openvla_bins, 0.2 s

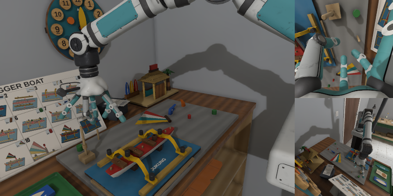R -177 66 692, 7 94 34, 24 -35 91, 40, tips 0 -28 146, 113 -37 129, 17 22 147, -16 22 147, -112 -37 129. Base. Camera 432, -6 -94 -35

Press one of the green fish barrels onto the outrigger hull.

97 135 126 127 110 121 63 128 128 128 128 128 128 128 128 128 128 128 128 128 128 128 128 128 128
